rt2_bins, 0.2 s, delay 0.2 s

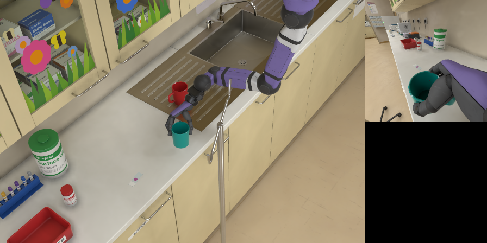R 335 318 128, -42 48 -77, 75 67 1, 72, tips 15 3 123, 21 93 122, 4 86 123, -13 85 120, -28 87 105. Base. Camera -720 1414 1703, 49 -52 -70, -77 -63 -7

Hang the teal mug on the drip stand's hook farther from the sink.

0 125 134 139 131 124 130 101 128 128 128 128 128 128 128 128 128 128 128 128 128 128 128 128 128 128
